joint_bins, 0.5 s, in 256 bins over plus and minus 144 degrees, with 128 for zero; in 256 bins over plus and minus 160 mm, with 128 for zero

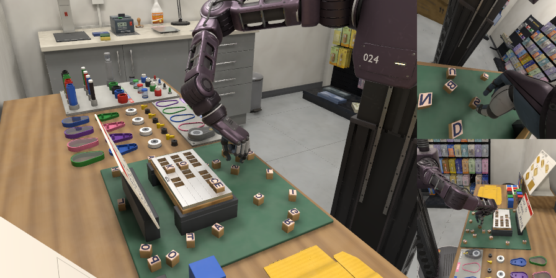R joints 78 64 -112 102 120 -59 -101, 346 -220 56, 0 1 -100, -51 86 1, 12, tips 13 22 105, 13 57 105, 5 37 63, -9 34 55, -18 32 50. Torso joints 746. Base. Camera 867 297 491, -57 -68 -46, -77 64 0

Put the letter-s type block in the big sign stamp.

126 127 128 126 128 129 127 47 128 126 128 128 130 128 128 128 128 128 128 128 128 128 128 128 128 128 128
